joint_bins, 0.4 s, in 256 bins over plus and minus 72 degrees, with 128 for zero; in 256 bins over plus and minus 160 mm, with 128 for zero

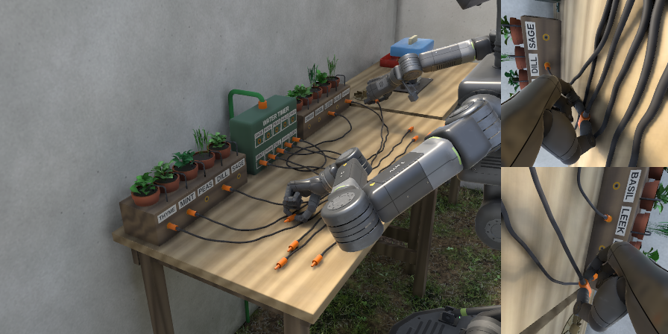R joints 110 79 -119 106 45 -43 -8, 525 -489 869, 33 -66 -68, 77 60 -20, 3, tips 17 33 106, 18 58 108, 7 45 63, -10 43 57, -22 42 51. L joints 57 58 -78 129 7 -92 40, 443 297 802, 19 64 -74, -96 29 0, 2, tips 18 -34 106, 18 -59 108, 6 -44 64, -9 -41 57, -21 -41 52. Torso joints 228. Base. Camera -141 1270 1524, 53 -73 -44, -83 -56 -6

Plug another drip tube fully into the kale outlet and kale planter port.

128 128 128 128 128 128 128 0 128 128 128 128 128 128 128 128 128 128 128 128 128 128 128 130 128 130 130 131 126 126 0 128 128 128 128 128 128 128 128 128 127 127 128 128 127 128 128 128 128 128
